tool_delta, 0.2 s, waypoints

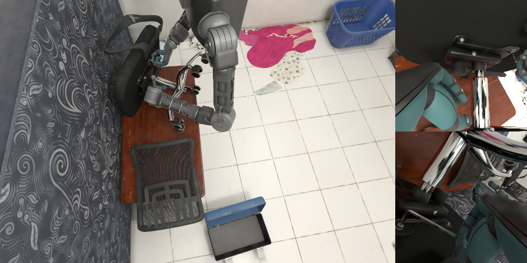R -250 1077 806, -97 20 -12, 21 52 -83, 0, tips 18 38 106, 19 51 108, 7 45 63, -10 43 56. L -190 1143 674, 53 62 58, 82 -55 -17, 22, tips 15 -28 124, 21 -66 126, 4 -66 125, -12 -66 122. Base. Camera 1839, 1 94 34, 100 -1 0

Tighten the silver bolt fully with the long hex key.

R503483493501490518500t503518488i503485489m500500501r500500500 L501500501500500500499t500501499i500500500m500500500r500500500 B500500500
